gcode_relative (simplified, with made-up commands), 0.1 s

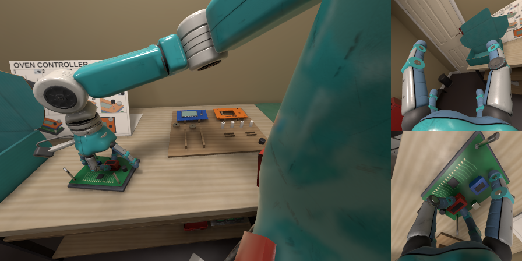R 470 -133 43, 1 -1 -100, 52 -85 1, 13, tips 0 -12 121, 75 0 122, 0 14 122, -75 0 122. L 344 406 368, 95 -31 -7, -29 -94 17, 126, tips 0 73 123, 73 0 123, 0 -73 123, -73 0 123. Base. Head -55 36. Camera 126 -71 343, 46 -66 -59, -82 -57 0

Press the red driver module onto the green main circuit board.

T1 G91 G1 X-0.9 Y-0.6 Z-2.0 A0.0 B0.0 C0.0 S0.4
